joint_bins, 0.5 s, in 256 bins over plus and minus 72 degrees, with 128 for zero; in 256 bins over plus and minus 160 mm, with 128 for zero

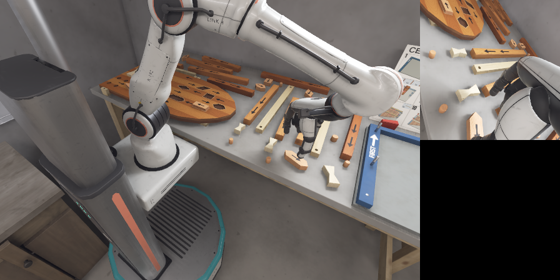R joints 75 20 93 0 105 -158, 287 -422 946, 0 1 -100, 75 67 1, 60, tips 22 11 177, 21 122 178, 9 62 105, -14 57 94, -31 56 84. Torso joints 421. Base. Camera -265 -478 1409, 59 42 -69, 57 -82 -1

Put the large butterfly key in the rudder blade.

137 152 95 133 128 144 113 128 128 128 128 128 128 128 128 128 128 128 128 128 128 128 128 128 128 128
